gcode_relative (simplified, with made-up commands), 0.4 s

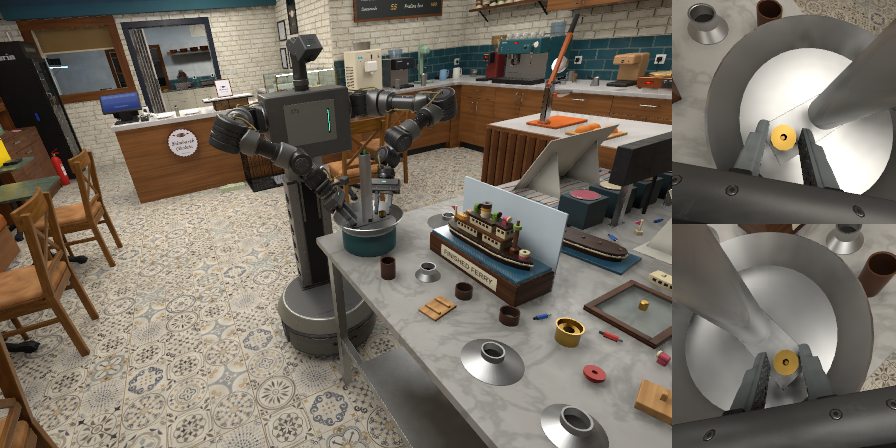R 522 3 122, 30 53 -79, 87 -49 0, 33. L 515 123 121, 48 -38 -79, -62 -79 0, 33. Base. Camera 1598 -412 680, -85 28 -44, 35 93 -9

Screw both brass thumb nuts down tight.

T1 G91 G1 X0.3 Y0.0 Z0.1 A-0.5 B-0.2 C37.2 S32.5
T2 G91 G1 X0.8 Y0.1 Z0.4 A-0.3 B-0.3 C21.6 S33.1
